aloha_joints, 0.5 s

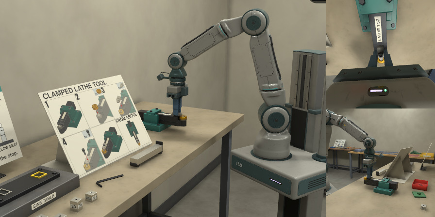R joints 38 8 -15 116 2 56 7, 313 -314 936, 0 -1 -100, -87 -49 0, 17. Torso joints 402. Base. Camera 1290 1109 1388, -52 -82 -25, -84 54 0
[0.655, 0.147, -0.258, 2.019, 0.040, 0.978, 0.128, 0.16, 0.402, 0.000, 0.000, 0.000]

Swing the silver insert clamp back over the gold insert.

[0.649, 0.145, -0.261, 2.027, 0.037, 0.971, 0.166, 0.09, 0.402, 0.000, 0.000, 0.000]
